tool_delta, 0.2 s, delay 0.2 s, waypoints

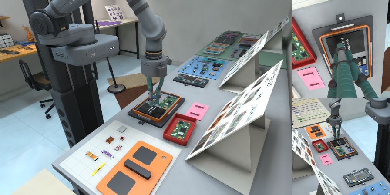R 23 408 635, -1 100 0, -100 -1 6, 19. Base. Camera 488, -1 52 85, 100 2 0

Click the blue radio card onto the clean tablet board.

R406446509500500501481 B500499500
